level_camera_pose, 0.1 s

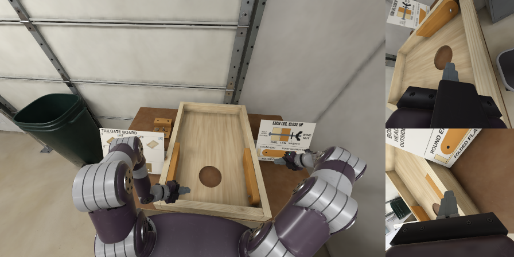R 492 747 441, -36 82 45, 65 57 -51, 0. L -32 780 290, 79 55 28, -27 72 -65, 0. Base. Camera 930, 0 73 69, 100 0 0
R623687360464582545565557449000 L492695322579555528473572435000 B500500500

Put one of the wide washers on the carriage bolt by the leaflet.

R623687360464582544565556449000 L492695323579555528473571435000 B508508528
